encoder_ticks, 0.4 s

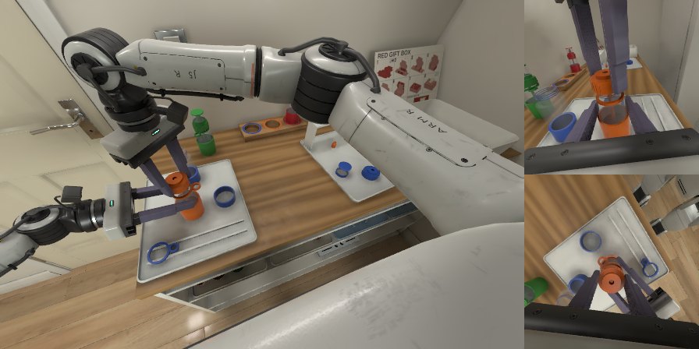R joints 97 -4 -87 68 -85 95 -155, 468 77 1009, 0 0 -100, -73 69 0, 52. L joints 52 57 -72 98 -32 40 -91, 468 73 950, 14 -95 -27, -99 -14 0, 57. Torso joints 375. Base. Head -20 49. Camera 143 -27 1342, 62 -23 -75, -34 -94 0
3152,2004,1061,2818,1083,3132,287,52,2634,2702,1224,3167,1683,2508,1018,57,375,0,0,2048,1819,2602

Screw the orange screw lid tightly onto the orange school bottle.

3140,2005,1053,2822,1076,3122,288,46,2634,2701,1225,3165,1684,2509,1017,47,375,0,0,2048,1819,2602
